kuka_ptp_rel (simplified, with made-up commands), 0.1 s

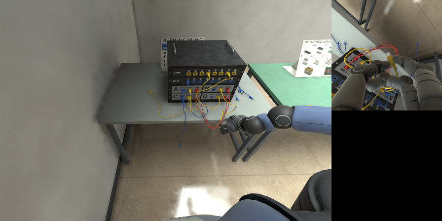R joints 72 92 -104 136 -26 -48 -12, 564 -498 903, 64 -10 -76, -32 87 -39, 0, tips 0 -2 169, 15 24 176, -15 -25 119. Torso joints 756. Base. Head -14 46. Camera 131 -28 1572, 67 -16 -72, -24 -97 -1

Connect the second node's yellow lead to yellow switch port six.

PTP_REL {A1 1.11, A2 0.11, A3 2.07, A4 0.51, A5 -4.71, A6 1.12, A7 -2.32}
